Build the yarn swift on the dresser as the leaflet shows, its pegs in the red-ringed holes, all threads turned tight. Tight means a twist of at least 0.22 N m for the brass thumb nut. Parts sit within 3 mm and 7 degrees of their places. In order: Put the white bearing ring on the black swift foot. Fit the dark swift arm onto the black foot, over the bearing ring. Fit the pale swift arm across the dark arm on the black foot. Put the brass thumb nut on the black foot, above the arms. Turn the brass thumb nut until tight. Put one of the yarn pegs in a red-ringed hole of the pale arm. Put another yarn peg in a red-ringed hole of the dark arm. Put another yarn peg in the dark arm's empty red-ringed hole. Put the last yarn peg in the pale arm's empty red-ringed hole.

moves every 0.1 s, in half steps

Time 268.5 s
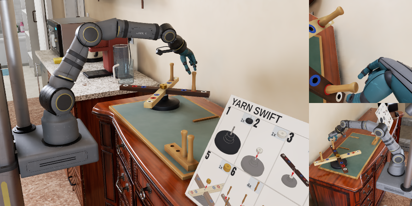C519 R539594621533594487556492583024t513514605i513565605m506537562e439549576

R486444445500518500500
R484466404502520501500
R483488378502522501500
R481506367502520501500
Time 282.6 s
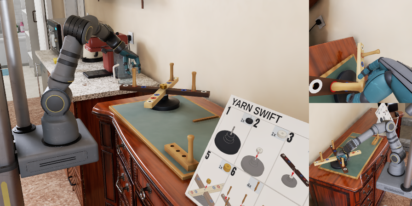C519 R475602643519593470585499552024t513514604i513565606m505536561e432543565

hold
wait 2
R500496500
R498482503
R494464508
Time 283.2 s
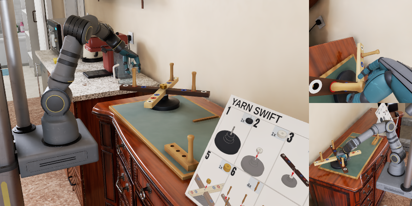C519 R475600643519593470585499552024t513514605i513565606m505536562e432543565

R493446512
R495436506500502500500
R506438475503504500500e471488481
R520446440503508500500e427476464
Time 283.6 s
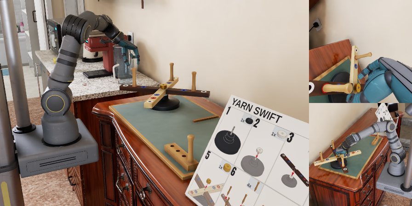C519 R474590643519594470586499551024t513514605i513565606m505536562e430542565

R527470413
R529492410498506499500e326482506
R532508409500506497500e339500520
R538510399e378510510
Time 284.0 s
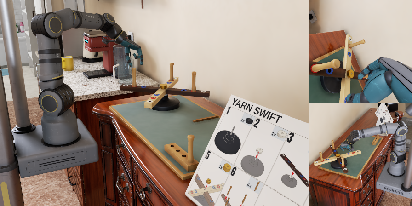C519 R479589628519593470588498548024t513514605i513565606m505536562e405539564

R541506384504506498500
R542506372
R542508372501506498500
R542510372501506498500
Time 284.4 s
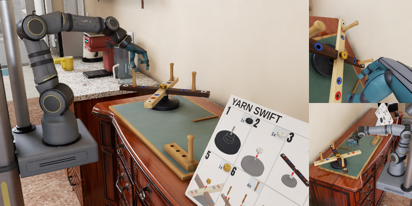C519 R486590607519594471589496546024t513514605i513565606m505536562e392541562

R544512373501506498500
R543512370501506498500
R543512370501506498500
R542510372501506498500
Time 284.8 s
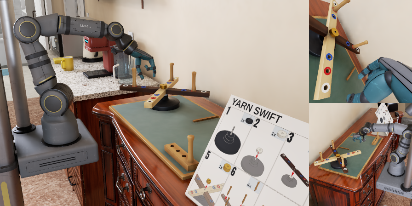C519 R493592586519594472590495543024t513514605i513565606m505536562e389541558

R544510373498506499500
R544510373498506499500
R544512373498506499500
R544512373501506498500
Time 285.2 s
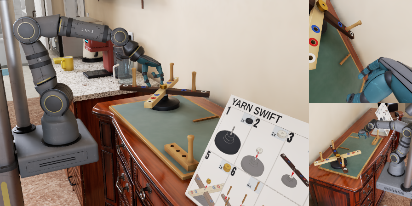C519 R500594564519594471591494540024t513514605i513565606m505536562e391541555

R542512372501506498500
R542512372501506498500e541492488
R544512373500506497500e547492490
R544512373500506497500
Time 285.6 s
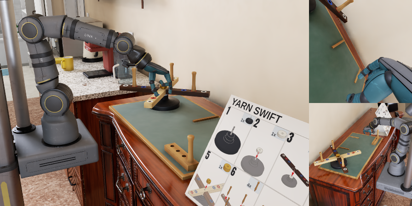C519 R506596545518594472593493537024t513514605i513565606m505536562e398539553

R544510373500506497500
R542510372
R542512372501504498500
R542512372500504497500
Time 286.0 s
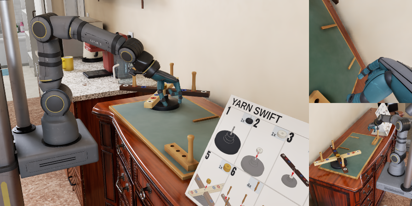C519 R514598521518594472594492534024t513514605i513565606m505536562e409538550

R543512375500506497500
R544510373500506497500
R541512376500506497500
R540516385
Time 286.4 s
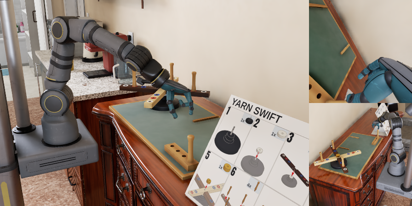C519 R521600500518594472595491531024t513514605i513565606m505536562e426540549

R532522402500504497500
R523528435
R512530464
R505522486
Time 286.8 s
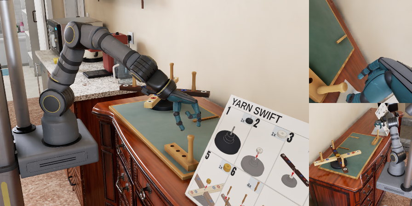C519 R525604489519594471595490530024t513514605i513565606m505536562e437545545

hold
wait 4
R502500501
R500500503
hold
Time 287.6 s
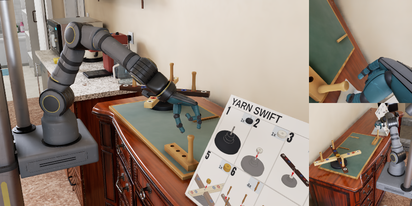C519 R525605488519594471595490530024t513514605i513565606m505536562e438545545

hold
R500500503
hold
hold
R502502501
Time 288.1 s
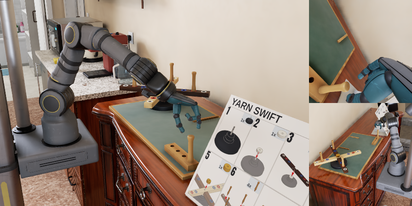C519 R525605489519594471595490530024t513514605i513565606m505536562e437545545

R503516500
R503534500500500503500
R503548500
R503552500
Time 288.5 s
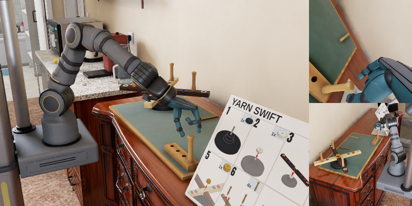C519 R525610489518594471595491530024t513514605i513565606m505536562e439546544

R502544501
R502534501
hold
R500508500
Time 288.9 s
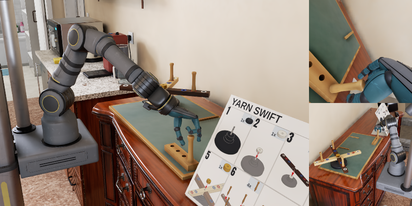C519 R525616489518594471595491530024t513514605i513565606m505536562e441547543

R500502500
hold
hold
Rt500503500i500496500
Rt500505500i500494500
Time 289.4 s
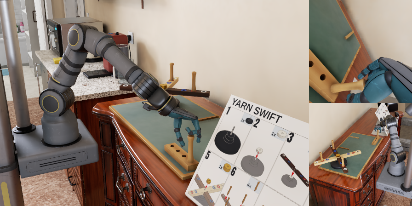C519 R525617489518594471595491530022t513515605i513564606m505536562e441547543

Rt500505500i500493500
Rt500505500i500493500
Rt500504500i500493500
Rt500504500i500493500
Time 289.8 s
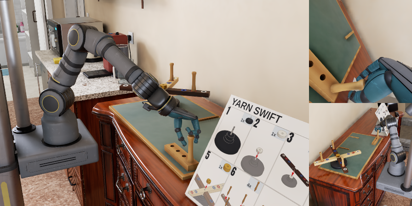C519 R525617489518594471595491530013t513520605i513555606m505536562e441547543

Rt500504500i500493500
Rt500505500i500493500
Rt500505500i501492500
Rt500505500i501492499
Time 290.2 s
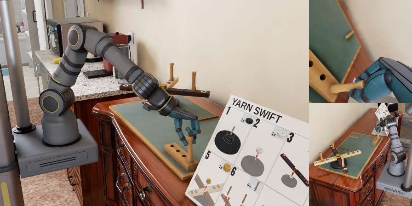C519 R525617489518594471595491530006t513524605i513549607m505536562e441547543

Rt500503499i501495498
Rt501507498i501492497m500500498
R502496501t501510497i501491496m500500497
R502482501
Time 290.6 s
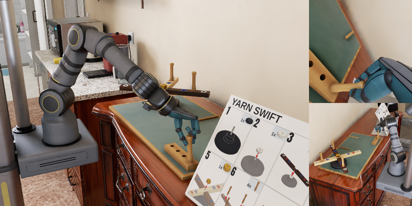C519 R525616489518594471595491530005t513524605i513547606m505536560e441547543

R502464501t501511497i501490497m500500497
R500450500500492500500t501510498m500500497
R498444503500482500500
R493442520500472500500
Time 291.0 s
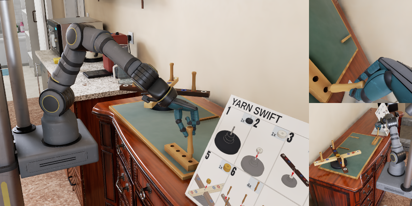C519 R525610489519594472594491533005t512524605i513547606m505536557e439546544

R488448543500464500500m500500497
R483460567500458500500
R478474581500454500500
R474482595500452500500m500500498
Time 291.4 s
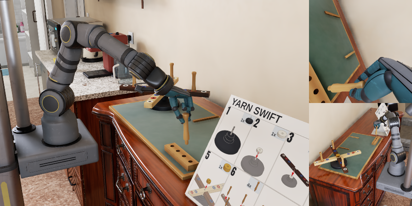C519 R522602500526594478582491557005t512524605i513547606m505537555e434544545

R472484606500452500500
R470484615500452500500
R469486619502454501500t502510497m500501499
R469486619502454501500
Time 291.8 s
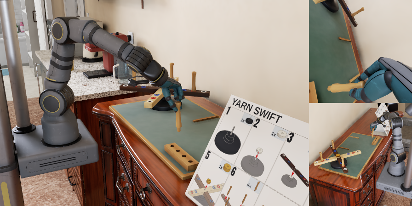C519 R517599520531594486563491577005t513524605i513547606m505537553e427541548

R469486619502452501500
R468486618499452502500
R468486618499452502500
R469486619499452502500
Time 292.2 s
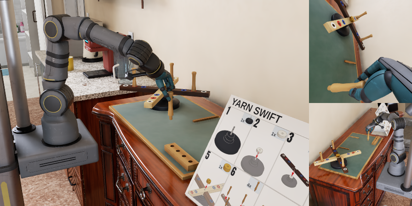C519 R511597540534594494540492591005t513524605i513547606m505538553e420539550

R469484619502452501500
R469484619502452501500
R470484617502454501500
R470486617500454500500
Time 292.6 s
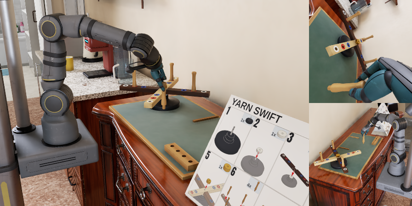C519 R507595558534594502516492598005t513524605i513547606m505538553e416538552

R470486617500454500500
R470486617500452500500
R470484617500452500500
R472486616500452500500
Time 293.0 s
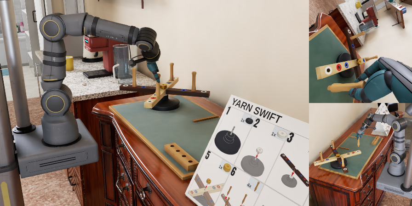C519 R501592578532594511489492599005t513524605i513547606m505538553e415538553

R474488610502454501500
R478496591502462501500
R483506570502470501500
R490518544500482500500
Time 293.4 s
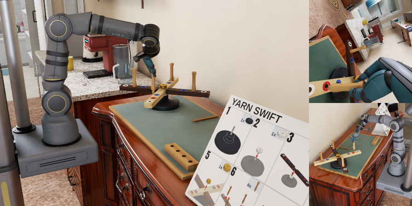C519 R497592596528594519464492593005t513524605i513547606m505538553e419539555

R495526526
R499524512
hold
hold
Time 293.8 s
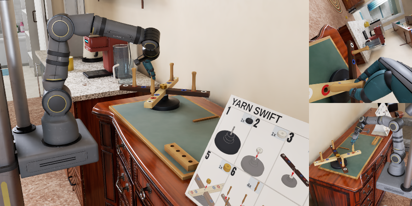C519 R496595599528594519462492592005t513524605i513547606m505538553e420539556

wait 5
R502498497
hold
hold
hold
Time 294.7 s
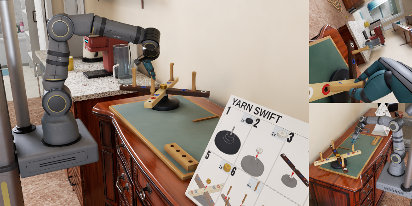C519 R496595598528594519462492592005t513524605i513547606m505538553e420539556

hold
R500504503497500498500
R501506506494500495500
R501508506492500494500
R500510503
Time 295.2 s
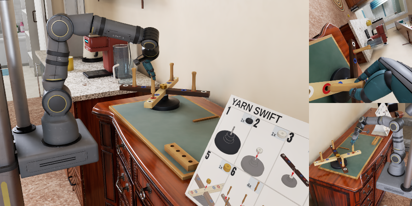C519 R496596599530594517462495592005t513524605i513547606m505538553e419539556

R503512500
R501512498
hold
hold
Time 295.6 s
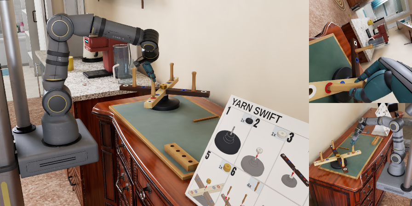C519 R496598599530594516462497593005t513524605i513547606m505538553e419539556

hold
R502508501
R502516501
R502522501
R501520498
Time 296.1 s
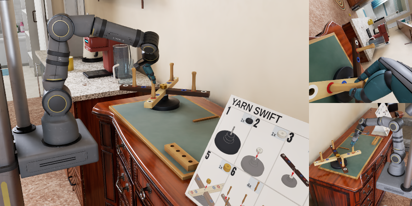C519 R497600599530594516462497593005t513524605i513547606m505538553e420539556

R501514498
hold
hold
hold
Rt501507498i501493497
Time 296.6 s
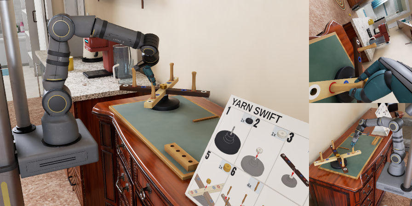C519 R497602599530594516462497593005t513524605i513547606m505538553e420539556

Rt500503499i500498499
Rt500499500i500501500
Rt500499500i500501500
Rt500498500i500502500
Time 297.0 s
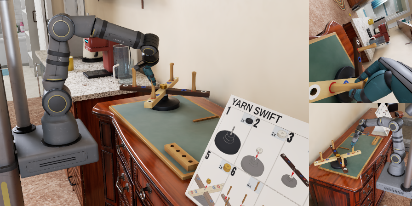C519 R497602599530594516462497593008t513523605i513549606m505538553e420539556

Rt500498500i499502500
Rt500495500i499507500m500500501
Rt500490500i499513500m500499504
Rt500486500i500517499m500499503
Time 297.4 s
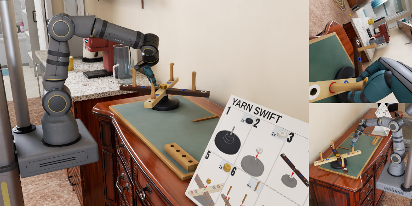C519 R497602599531594516462497593018t513516605i512557606m505537555e420539556

Rt500483500i500518499m500499506
Rt500485499i500516499
Rt500492500i500510500m500500505
Rt500498500
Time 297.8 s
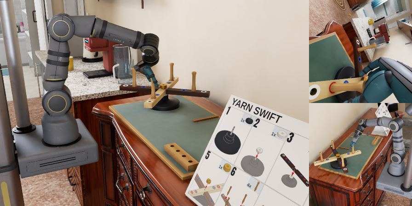C519 R497602599531594516462497593042t513501605i512575605m505536561e420539556

Rt500501500m500500502
Rt500502500
Rm500500501
R500496500
R495482496
R490466493
R489446492
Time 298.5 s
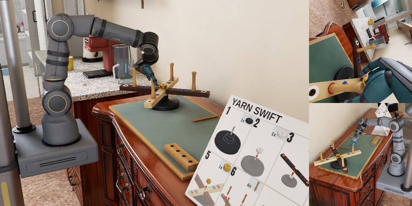C519 R496599599531594516462497593040t513503605i513576605m505536562e419539556

R493436490500504500500
R519430477500510500500
R551434461500518500500
R583448442500522500500
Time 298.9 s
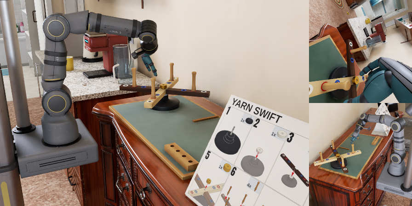C519 R498588595532594514467497594040t513503605i513576605m505536562e417539555

R602464433500526500500
R609476426500526500500
R609480426500526500500
R600488432500524500500
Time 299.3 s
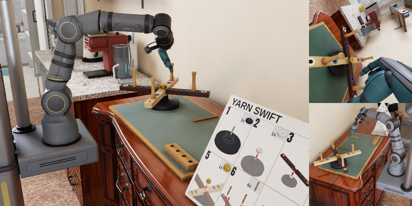C519 R515583583533594509481497598040t513503605i513576605m505536562e430541556

R587496443498522499500
R560510460500516497500
R536520475
R516520489
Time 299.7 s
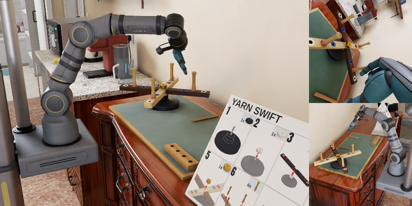C519 R527583575534594506491497600040t513503605i513576605m505536562e439545555

R505512496500500500500
hold
hold
hold
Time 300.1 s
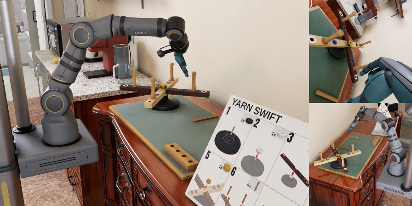C519 R527585575534594506491497600040t513503605i513576605m505536562e440546555

hold
hold
hold
hold
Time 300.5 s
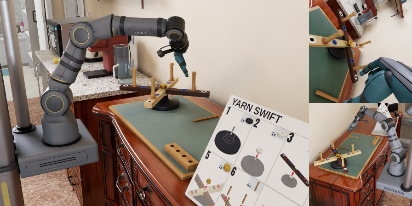C519 R527585575534594506491497600040t513503605i513576605m505536562e439545555

hold
hold
hold
hold
